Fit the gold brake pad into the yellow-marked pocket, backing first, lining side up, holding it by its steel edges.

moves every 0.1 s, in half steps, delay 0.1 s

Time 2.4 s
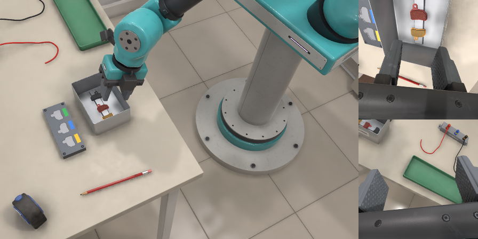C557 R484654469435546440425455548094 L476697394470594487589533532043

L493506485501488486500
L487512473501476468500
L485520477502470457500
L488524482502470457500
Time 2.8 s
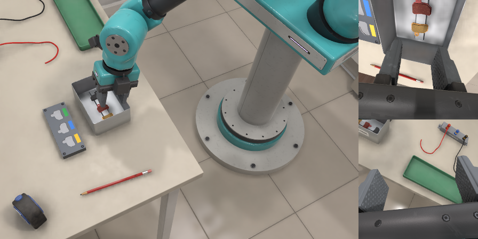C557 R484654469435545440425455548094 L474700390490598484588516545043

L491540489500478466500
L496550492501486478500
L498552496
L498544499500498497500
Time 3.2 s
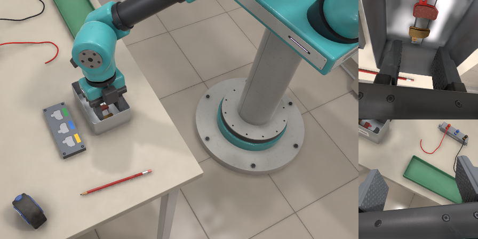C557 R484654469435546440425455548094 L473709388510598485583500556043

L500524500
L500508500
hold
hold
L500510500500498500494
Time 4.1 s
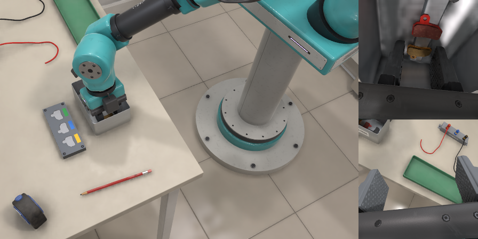C557 R484654469435545440425455548094 L472715387511598484583500556037

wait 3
L500500500500500500496
hold
L500500500500500500496
L500500500500500500496
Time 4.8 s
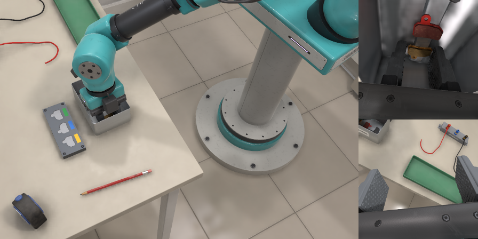C557 R484654469435545440425455548094 L472715387511598485583500556032

hold
L500500500500500500496
hold
hold
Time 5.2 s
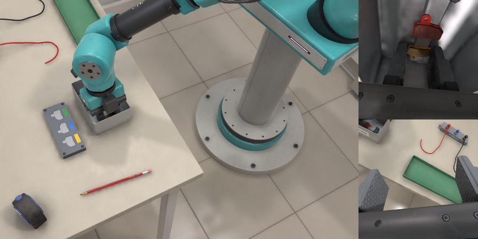C557 R484654469435545440425455548094 L472715387511598485583500556030

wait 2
L500480500
L500462500
L500468500
hold
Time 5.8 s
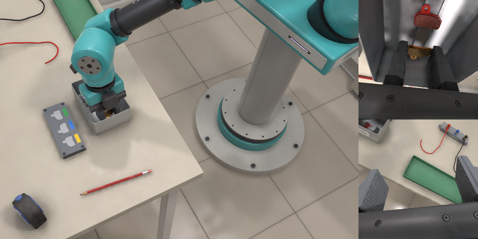C557 R484654469435545440425455548094 L472710387510598484583500556030

hold
hold
L496468502499502502500
L493438503498508503500
L488432496493528510500
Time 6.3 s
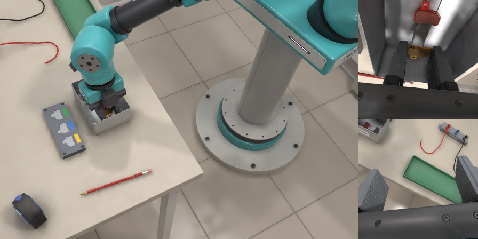C557 R484654469435545440425455548094 L472705388509598484583501555030

L484450488487550518500
L477460484483562520500
L476476482483564517500
L475488480482564512500
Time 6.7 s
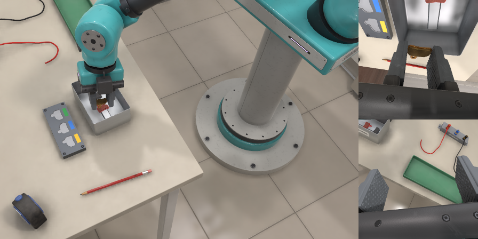C557 R484654469435545440424455548094 L468695385490596474597515520030

L473492476483568507500
L470500473484568498500
L467506471486566492500
L467512474491562489500
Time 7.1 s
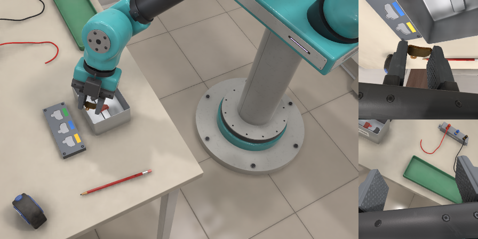C557 R484654469435545440425455548094 L462694380474592472593517469030

L467514471493560485500
L467520474497554483500
L469524475500552480500
L472530477501546481500
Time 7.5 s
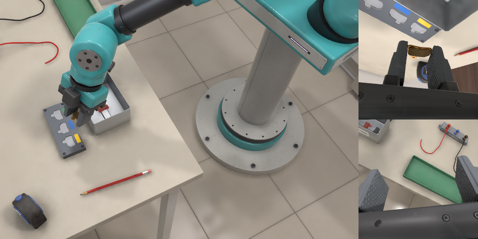C557 R484654469435545440425455548094 L454698374474595480573506432030

L475538480503540485500
L478542482504532488500
L485544487501524491500
L492542494501514496500
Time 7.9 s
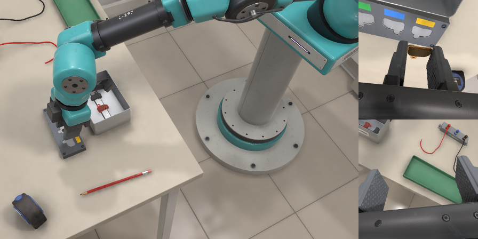C557 R484654469435546440425455548094 L449706370481597489551501414030

L495526496
hold
hold
L501508498501500498500
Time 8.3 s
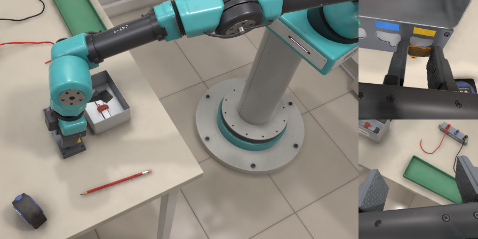C557 R484654469435545440425455548094 L449710369481598490548500412030

L501518496
L501518496
L500510500
hold
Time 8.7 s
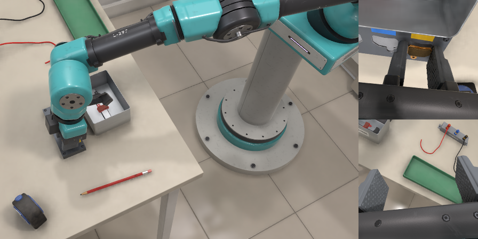C557 R484654469435545440425455548094 L449713369482598491548500412030

L500500500
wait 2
L500500500500500500510
L500500500500500500507
hold
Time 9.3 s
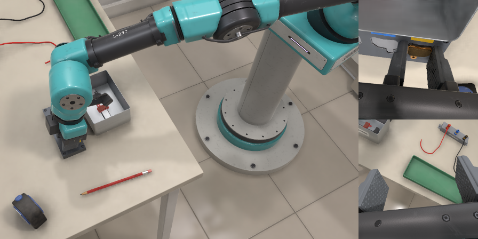C557 R484654469435545440425455548094 L449713369482598491548500412037

hold
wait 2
L503468502499500502526
L511436505496500505500
L520422507496500509500
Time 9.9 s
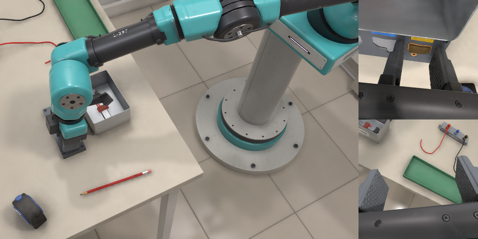C557 R484654469435545440425455548094 L449709369481598490548500412037

L528428513496500509500
L533430516495500511500
L542436520493500513500
L554440524495500514500
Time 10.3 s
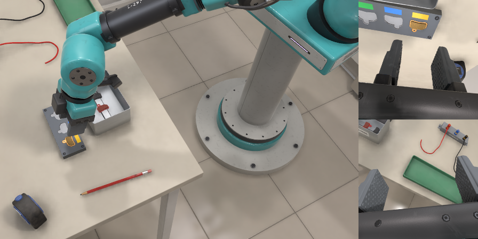C557 R484654469435546440424455548094 L456693372473595486548500412051

L553452526496500512500
L536470516497500508500
L513492507
hold
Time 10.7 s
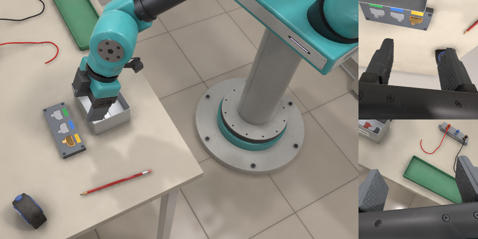C557 R484654469435545439424455548094 L465684376466592483548501412063

hold
hold
hold
hold
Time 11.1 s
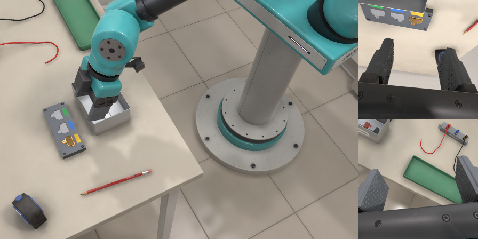C557 R484654469435545440425455548094 L465685376466593483547501412063

hold
hold
hold
hold
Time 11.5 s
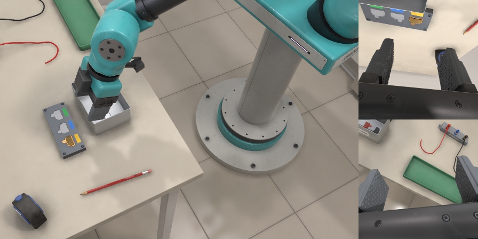C557 R484654469435545440425455548094 L464685376466593483547501412063

done
